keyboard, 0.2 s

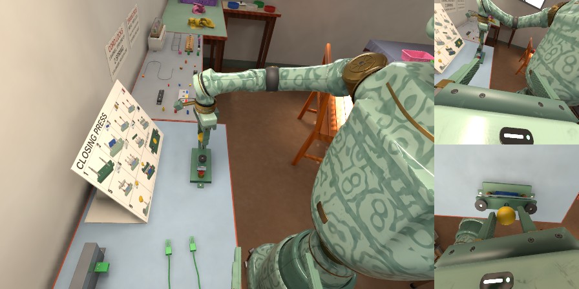R 7 579 630, 0 100 -1, -33 1 94, 46. L 139 424 160, 10 18 98, 99 -10 -9, 110. Base. Camera 738, 7 70 72, 100 -10 0

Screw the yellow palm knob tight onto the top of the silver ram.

R> s1 q23
